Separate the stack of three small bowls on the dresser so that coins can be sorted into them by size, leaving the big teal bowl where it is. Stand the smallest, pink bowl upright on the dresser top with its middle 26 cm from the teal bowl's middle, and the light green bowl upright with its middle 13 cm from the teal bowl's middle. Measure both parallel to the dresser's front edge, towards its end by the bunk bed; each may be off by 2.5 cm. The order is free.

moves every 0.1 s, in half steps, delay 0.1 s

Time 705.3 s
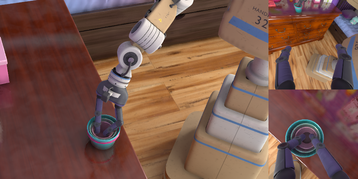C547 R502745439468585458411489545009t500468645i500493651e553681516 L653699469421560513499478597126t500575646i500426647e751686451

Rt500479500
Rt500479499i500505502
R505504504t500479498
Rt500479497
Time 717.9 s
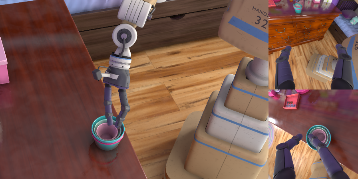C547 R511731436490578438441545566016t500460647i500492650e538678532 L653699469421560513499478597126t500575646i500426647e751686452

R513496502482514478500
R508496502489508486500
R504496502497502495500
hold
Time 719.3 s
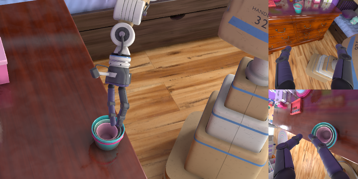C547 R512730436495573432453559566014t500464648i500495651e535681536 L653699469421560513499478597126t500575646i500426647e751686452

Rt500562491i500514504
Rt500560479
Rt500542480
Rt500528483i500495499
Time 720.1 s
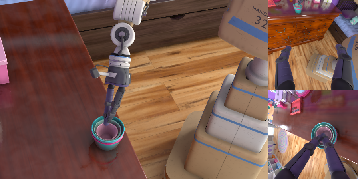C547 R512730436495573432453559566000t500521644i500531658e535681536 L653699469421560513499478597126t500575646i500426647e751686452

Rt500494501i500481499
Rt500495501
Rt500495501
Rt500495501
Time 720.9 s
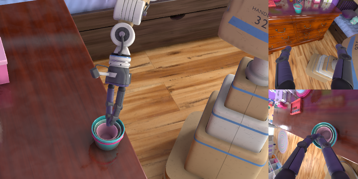C547 R512730436495573432453559566000t500503649i500515656e535681536 L653699469421560513499478597126t500575646i500426647e751686452

Rt500495501
Rt500495501
Rt500495501i500498500
Rt500496500
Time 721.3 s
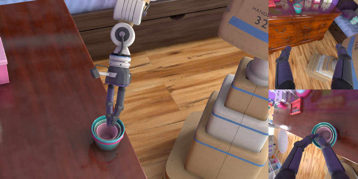C547 R512730436495573432453559566000t500496651i500512656e535681536 L653699469421560513499478597126t500575646i500426647e751686452

Rt500496500
Rt500497500
Rt500497500
Rt500497500
Rt500497499
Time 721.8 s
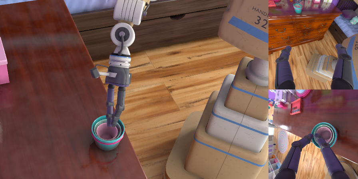C547 R512730436495573432453559566004t500491651i500511656e535681536 L653699469421560513499478597126t500575646i500426647e751686452

Rt500497499
Rt500497499
Rt500497499
Rt500496499
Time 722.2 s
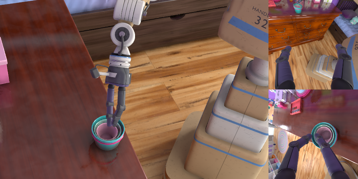C547 R512730436495573432453559566008t500487649i500511656e535681536 L653699469421560513499478597126t500575646i500426647e751686452

Rt500496499
Rt500496499
Rt500496499
Rt500495499
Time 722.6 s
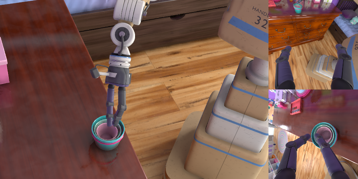C547 R512730436495573432453559566012t500483648i500511656e535681536 L653699469421560513499478597126t500575646i500426647e751686452

R504500502t500494498
R507508500
R508514498
R508516498
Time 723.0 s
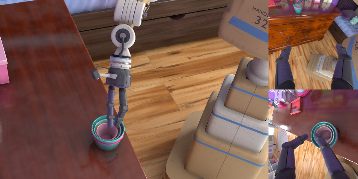C547 R513732435495573432453559566018t500477646i500511656e535682535 L653699469421560513499478597126t500575646i500426647e751686452

R506512499
hold
hold
hold
R504514502498496504500
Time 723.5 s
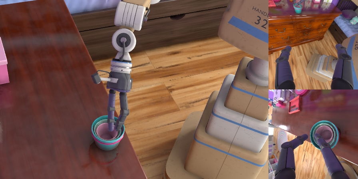C547 R513734434495573432453559566018t500477646i500511656e535683535 L653699469421560513499478597126t500575646i500426647e751686452

R504528500495492508500
R504528500
R504518500
R508510498
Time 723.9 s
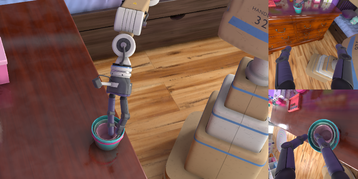C547 R514740434495571430449558563018t500477646i500511656e534687536 L653699469421560513499478597126t500575646i500426647e751686452

R511502496
R508500498
R504502500
hold
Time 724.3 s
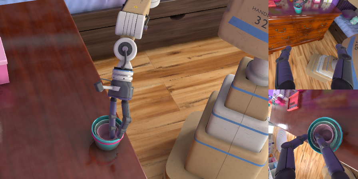C547 R515741433495571430449558563018t500477646i500511656e535688535 L653699469421560513499478597126t500575646i500426647e751686452

hold
hold
R504500502
R504502502t500503499
Rt500505497
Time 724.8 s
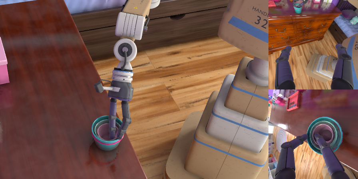C547 R515742433495571430449558563018t500477646i500511656e535688535 L653699469421560513499478597126t500575646i500426647e751686452

R502500503501500502500t500506496
Rt500507496
Rt500506497
R502500503500500500500t500510500
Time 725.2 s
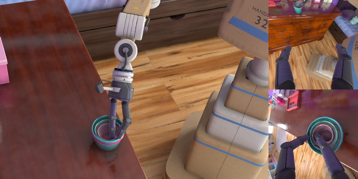C547 R515742432494571430448558563015t500480643i500512656e535688535 L653699469421560513499478597126t500575646i500426647e751686452

Rt500507503
Ri500498500
Ri499495499
Ri500498500
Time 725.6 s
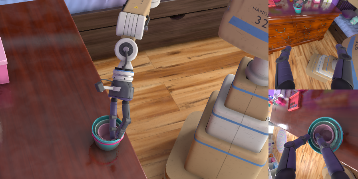C547 R515741432494571429448559563013t500483647i500512656e535688535 L653699469421560513499478597126t500575646i500426647e751686452

hold
Ri500501500
hold
hold
Ri500499500
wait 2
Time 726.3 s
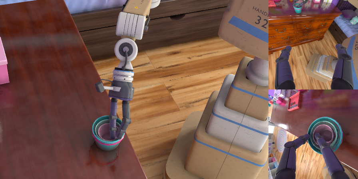C547 R516741432495570429448559562014t500482647i500512656e535688535 L653699469421560513499478597126t500575646i500426647e751686451

R499504505
R499500505
hold
hold
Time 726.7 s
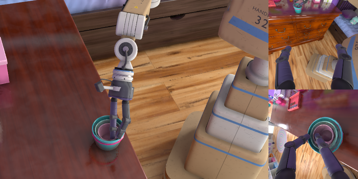C547 R515741432495571429448558563013t500483647i500512656e535688535 L653699469421560513499478597126t500575646i500426647e751686451

Rt500494500i500501500
Rt500488499i500501500
Rt500490498i500501500
Rt500489498i500501500
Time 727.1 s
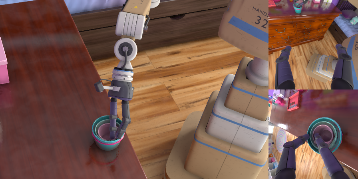C547 R515742433494571430449558563018t500476647i500510656e535688535 L653699469421560513499478597126t500575646i500426647e751686451

Rt500491500
Rt500496501
Rt500501502
Rt500503501i500503501
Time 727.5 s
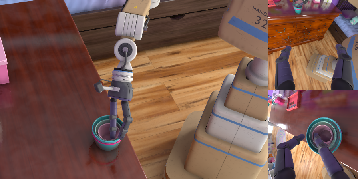C547 R515742433494571430448558563026t500467646i500509656e535688535 L653699469421560513499478597126t500575646i500426647e751686452

hold
hold
R502496503
R500494504t500501500
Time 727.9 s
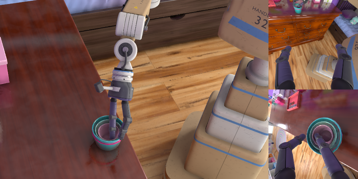C547 R515741433494571430448558563026t500469647i500512656e535688535 L653699469421560513499478597126t500575646i500426647e751686452

Rt500502500
R500496504t500502499
hold
hold
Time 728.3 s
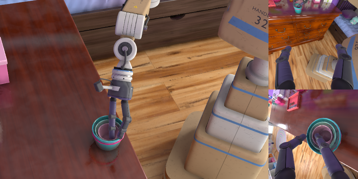C547 R515741433494571430448558563024t500471646i500512656e534687535 L653699469421560513499478597126t500575646i500426647e751686452

R505498501499498503500
R505500501500496504500
R505502501
R505504501
hold
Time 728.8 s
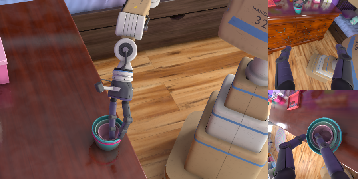C547 R515742433494571430446557562024t500472646i500512656e535688535 L653699469421560513499478597126t500575646i500426647e751686452

hold
hold
Rt500511501
hold
Rt500510502
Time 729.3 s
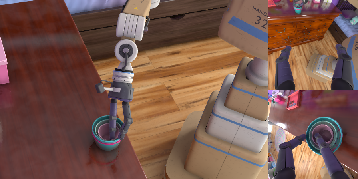C547 R516742432494571430446557562021t500475647i500513656e534688535 L653699469421560513499478597126t500575646i500426647e751686452

Rt500512500
Rt500515498
Ri500498500
Ri499496499
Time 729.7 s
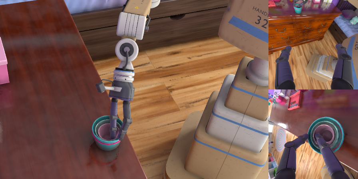C547 R516741432494570429446558562018t500480650i500515657e534688535 L653699469421560513499478597126t500575646i500426647e751686452

Ri499494499
hold
R498508504i499497500
hold
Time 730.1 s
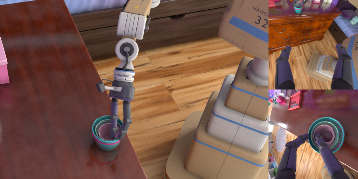C547 R516741432494570429446558562017t500480650i500513657e535688535 L653699469421560513499478597126t500575646i500426647e751686451

R499508505
hold
Ri500495499
R499508505
R500508504
R501506502t500512496
R501506502
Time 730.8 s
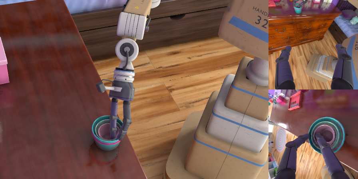C547 R516741432494570429446558562018t500481650i500515657e535688535 L653699469421560513499478597126t500575646i500426647e751686451

R504506502t500511497i500494499
R504506502t500510497i500493499
R503506501i500492499
R503506501t500509497
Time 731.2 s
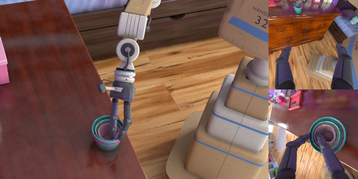C547 R516741432494571429446557562017t500483649i500517657e535687534 L653699469421560513499478597126t500575646i500426647e751686451

hold
R504506502
hold
hold
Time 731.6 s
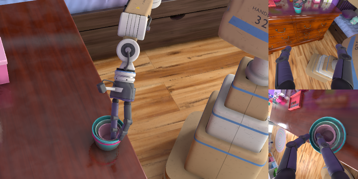C547 R517741431494571430446557562017t500483649i500516657e535687534 L653699469421560513499478597126t500575646i500426647e751686451

Ri500510500
Ri500514500
Ri500512500
Rt500507498i500503500
